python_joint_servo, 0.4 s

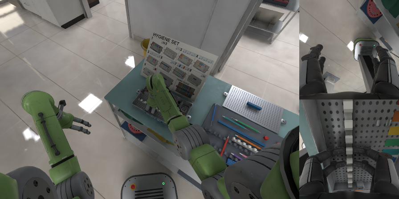R joints -16 -3 58 34 145 108 -161, 525 -79 870, 1 -1 -100, 79 -62 2, 16, tips 18 -16 129, 18 16 130, -18 16 130, -18 -15 129. L joints 25 -37 76 74 61 -149 126, 382 335 987, 0 0 -100, 0 -100 0, 126, tips 18 74 147, 18 -74 147, -18 -74 147, -18 74 147. Torso joints 808. Base. Head -6 57. Camera 103 -6 1641, 54 -5 -84, -10 -100 0
right.servo_j([-0.271, -0.045, 1.018, 0.586, 2.524, 1.879, -2.807])
right.gripper.move(0.016)
right.move_thumb(0.018, -0.016, 0.129)
right.move_index(0.018, 0.016, 0.130)
right.move_middle(-0.018, 0.016, 0.130)
right.move_ring(-0.018, -0.015, 0.129)
left.servo_j([0.429, -0.639, 1.330, 1.284, 1.062, -2.598, 2.204])
left.gripper.move(0.126)
left.move_thumb(0.018, 0.074, 0.147)
left.move_index(0.018, -0.074, 0.147)
left.move_middle(-0.018, -0.074, 0.147)
left.move_ring(-0.018, 0.074, 0.147)
torso.move(0.808)
base.move(0.000, 0.000, 0.000)
head.move(-0.099, 1.000)

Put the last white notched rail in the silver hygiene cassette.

right.servo_j([-0.272, -0.051, 1.029, 0.589, 2.519, 1.888, -2.810])
right.gripper.move(0.020)
right.move_thumb(0.018, -0.018, 0.130)
right.move_index(0.018, 0.017, 0.130)
right.move_middle(-0.018, 0.017, 0.130)
right.move_ring(-0.018, -0.018, 0.130)
base.move(0.000, 0.000, 0.001)
